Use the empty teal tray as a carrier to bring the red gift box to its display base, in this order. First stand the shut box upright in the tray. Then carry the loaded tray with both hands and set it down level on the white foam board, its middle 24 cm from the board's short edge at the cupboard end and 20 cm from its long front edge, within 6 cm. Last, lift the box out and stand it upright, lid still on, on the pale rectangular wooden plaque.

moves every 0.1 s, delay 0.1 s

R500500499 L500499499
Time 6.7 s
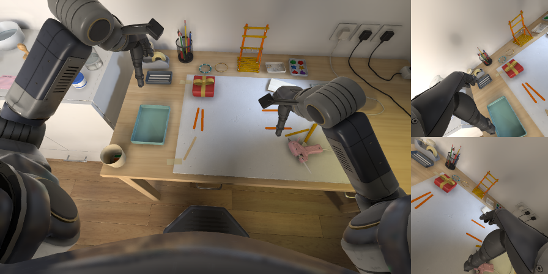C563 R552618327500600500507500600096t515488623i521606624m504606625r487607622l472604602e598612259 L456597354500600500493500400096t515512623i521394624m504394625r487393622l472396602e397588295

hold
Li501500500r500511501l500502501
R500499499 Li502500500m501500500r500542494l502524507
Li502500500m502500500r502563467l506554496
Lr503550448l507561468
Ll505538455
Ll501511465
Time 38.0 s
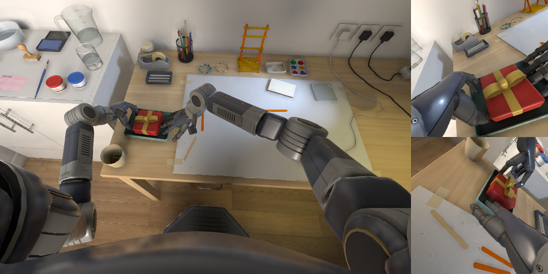C563 R482673343524597495405525517051t569588586i534645594m506663589r477648593l450624582e557603299 L424670356526597498493500400056t519489625i525418625m506418625r490460566l479461559e419626254

R507489498499500495500m501498503 L500493499t500499500
R511484498499499495500m500496506 L500487499t497499500
R514477497500500496500m499496506e512490506 L497482500t496499500
R516472496500500498500e517491505 L494479500
R515472497500500500500e517493503 L493478501
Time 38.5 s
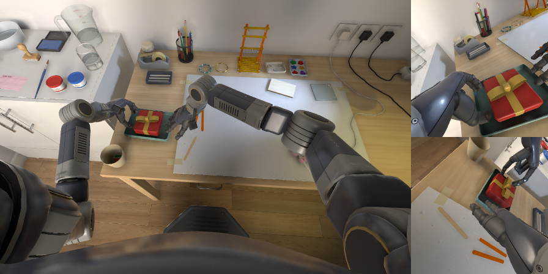C563 R488663342531595495407532517048t569588586i534645594m506656599r477648593l451624582e562599302 L422663356526597498493500400055t516488625i524418625m506418625r490460566l479461559e417625255

R513476497 L494481500
R508484498 L497488500
R503493499 L499495499
hold
hold
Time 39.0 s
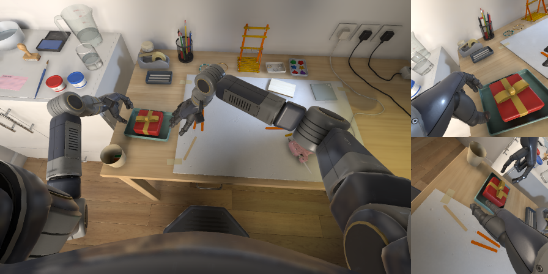C563 R491656341531595494406531517048t569588586i534645594m506656599r477648593l451624582e566597302 L420657356526597498493500400055t515488625i524418625m506418625r490460566l479461559e414624256

R501500499500500501500
hold
hold
R501499499 L502499500
hold
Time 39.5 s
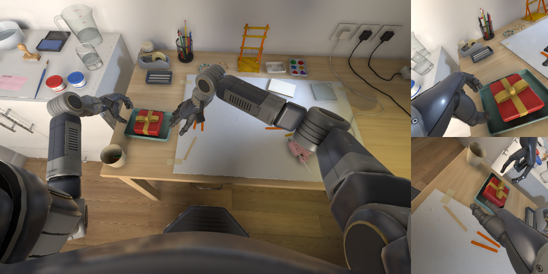C563 R491656341530595494406530517048t569588586i534645594m506656599r477648593l451624582e566598302 L421657356526597498493500400055t515488625i524418625m506418625r490460566l479461559e414624256

L502499499
hold
hold
Rt500499500i500500499
Rt505486509i498494507m500498502r500497504
Rt502460525i495486515m501487512r503470523l502491510
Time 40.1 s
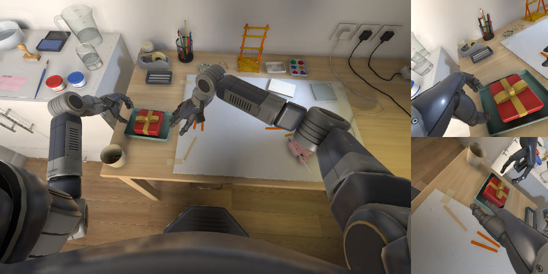C563 R491656341530595494406531517048t569587587i534644596m506656600r477648594l451624582e566598302 L421657356526597498493500400055t515488625i524418625m506418625r490460566l479461559e414624256

Rt479430537i492471523m501467522r509420521l514450523
Rt447418527i492471519m501461520r512401481l526421500
Rt451441512m500467511r509429452l524431469
Rt466469500i498489505r504473456l522471457
Rt487487497l507496477
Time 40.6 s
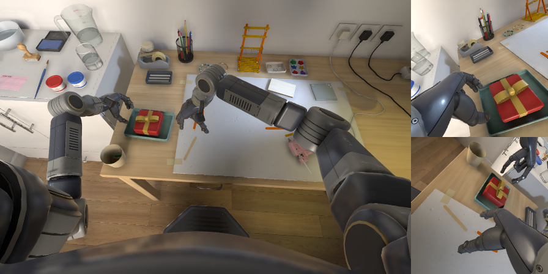C563 R491656341530595494406531517096t525496625i524609623m506610625r490541579l477540576e566598302 L421657356526597498493500400055t515488625i524418625m506418625r490460566l479461559e414624256

Rt493495498m500498500l500500492
Rr500501496l500500497
R501498499e499501502 Le495500501
Rr500500498e500504503 Le493505502
Rr500500499e501507504 L500498499e494510503
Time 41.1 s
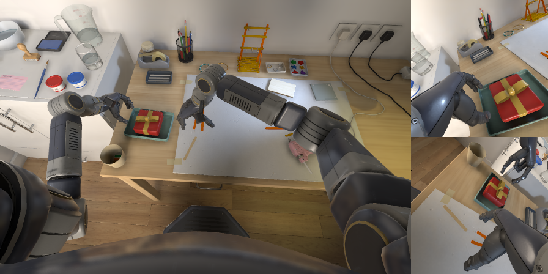C563 R491655341530595494406531517096t515488623i524606624m506607625r490540567l479539560e566598302 L421656356526597498493500400055t515488625i524418625m506418625r490460566l479461559e413624256

R500499499e500509504 Le494512504
Re500510504 Le493512504
Re500510504 L501499499e493512504
R501500499e500508503 Le495510504
R501500499e500505502 L501499499e496507503
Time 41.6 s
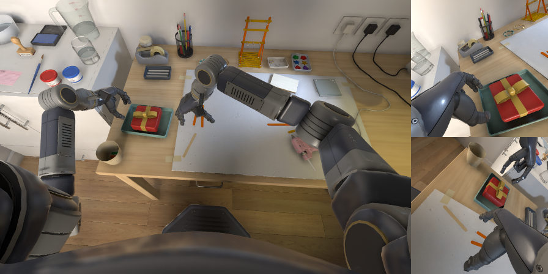C563 R491647341530595494406530517096t515488623i524606624m506607625r490540566l479539560e567594304 L421648356526597498493500400055t515488625i524418625m506418625r490460566l479461559e410622258

Re499503501
hold
hold
R501500499
hold
hold
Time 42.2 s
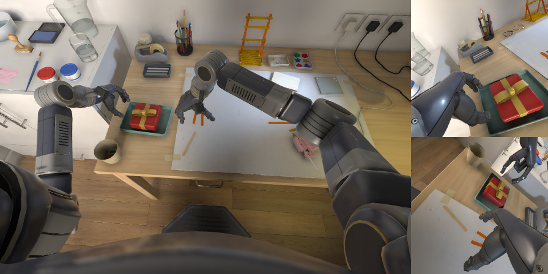C563 R491645341530595494406531517096t515488623i524606624m506607625r490540566l479539560e567593304 L421646356526597498493500400055t515488625i524418625m506418625r490460566l479461559e410621258

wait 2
R498500500501500502500t500508502i500497501m500496500 L500500499502505500500t500497500i500503500m500503500
R496500500502499504500t500517502i500488501m500488500 L500500499504510500500t500488500i500512500m500512500
R494500500503499504500t500516501m500487500 L499499499506512500500i500512500m500512500
R493499501503499505500t500511500i500489500m500488500 L499499499506513501500t500489500i500512500m500512500
R493500501503499506500t500510499i500490499m500488500 L498500499507515501500t500495500i500506500m500505500
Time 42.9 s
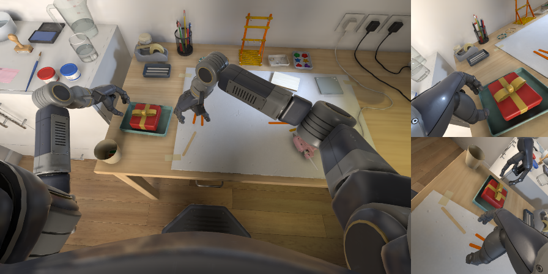C563 R488645342525597498405525517075t515504625i524594626m506594625r490540566l479539560e567595303 L420646356526597501479506402033t515478625i524429625m506430625r490460566l479461559e409620258

R493500502504499507500t500513500i500489500m500488500 L499500499508517500500t500497500i500505500m500505500
R492501502504499507500t500514500i500489500m500488500 L499500499508518500500i500501500m500501500
R491500501504499507500t500511500i500488500m500488500 L499500499507518501500t500493498i499504499m500504499r500500499l500500499
R491500501504499507500t500509500i500488500m500488500 L498500498507517501500t500497500i500501500m500501500r499500500l500500501
R492500502504499507500t500509500i500488500m500488500 L498500498508517501500t500494499i500503499m500503499r500500499l500500499
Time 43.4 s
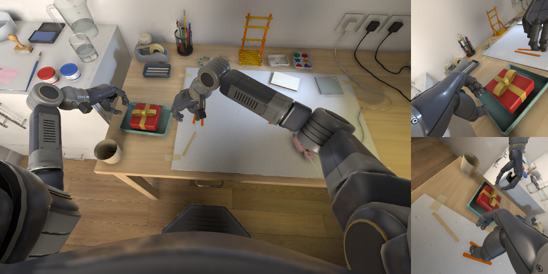C563 R483646344513599505402512516040t515521624i524576625m506575625r490540566l479539560e569599300 L419647357526597505449518416019t515471624i523436625m506436625r490460566l479461559e405618260

R492501502504499507500t500501500i500498500m500499500 L499500499508518501500t501489497i499506498m500505498r500500497l500500498
R492501501504499507500t501513497i499493499m500494498r500500498l500500498 L499500499508518500500t500501500i500499500m500499500r500500501l501500500
R492501501504499507500t500501500i500498500m500498500r500500499l501500500 L498499499508517500500i500497501m500497501r500500501l500500501
R492501501504499507500t501511497i499492498m500493498r500500499l500500499 L498500499507517501500t499507502
R491500502504498507500t499498501i500498500m500499501r500500501l500500501 L498500499507518501500
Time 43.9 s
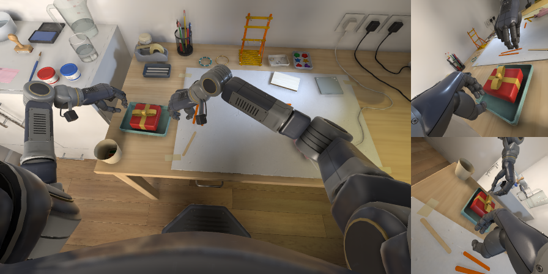C563 R478647345500599512401498514020t516531624i523566625m506566625r490540565l479539559e569603296 L418647357528595511425529441018t515469624i523436625m506436625r490460566l479461559e402614266

R491501501503498507500t500506498i500496499m500497499r500501500 L499500499508518501500e491488515
R492501501503499507500t501514495i499493498m500493498r500500497l500500498 L499500499508517501500
R492501502504499507500t500500501i500501500m500499500r500500501l501500500 L498500499508517500500
R492501502504499507500t500503500i500499500m500498500r500500499l500500499 L498499499508518500500
R491501501504499507500t499488504i501505502m500505502r500500502l500500502e499504496 L499500499507518501500
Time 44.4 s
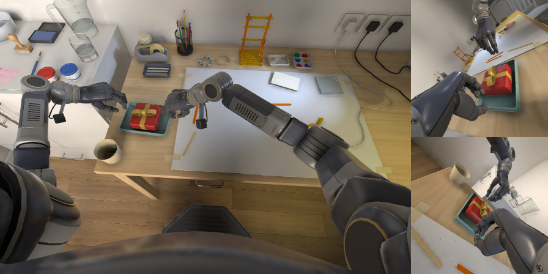C563 R472647347487597519402484511007t516539622i523561624m506561624r490540565l479539558e568607293 L417648357532594515410535474020t515471624i523436625m506436625r490460566l478461559e398607274

R491501501504499507500 L499500499507517501500
R492501501504499507500 L499500499507517501500
R493500501504499506500 L498500499507516501500
R493500501503499505500 L498500499507515501500
R494500501503499505500 L499500499506513501500
